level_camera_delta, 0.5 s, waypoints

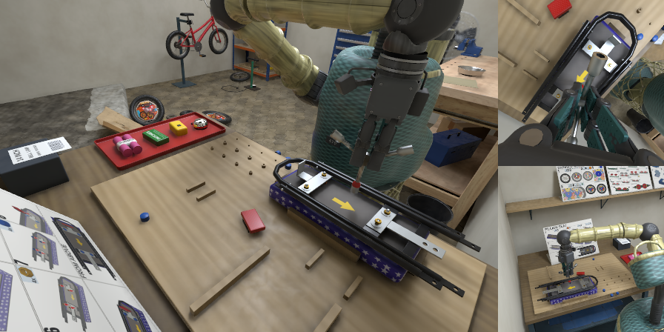R 226 239 399, 0 100 1, 42 -1 91, 11. Camera 415, 3 56 83, 100 -5 0

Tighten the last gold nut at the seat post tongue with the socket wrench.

R515500465500380499497
